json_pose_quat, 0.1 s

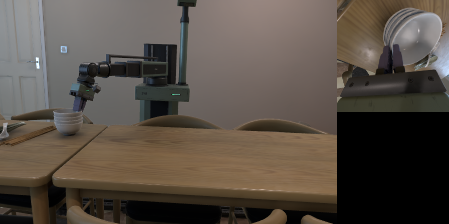R 653 -285 106, 34 -16 -93, 84 -39 37, 6. Camera 1702 176 322, -98 -5 -20, -6 100 3
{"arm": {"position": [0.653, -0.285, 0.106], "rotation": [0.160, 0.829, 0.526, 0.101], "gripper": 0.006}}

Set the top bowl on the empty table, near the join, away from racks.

{"arm": {"position": [0.653, -0.285, 0.129], "gripper": 0.001}}
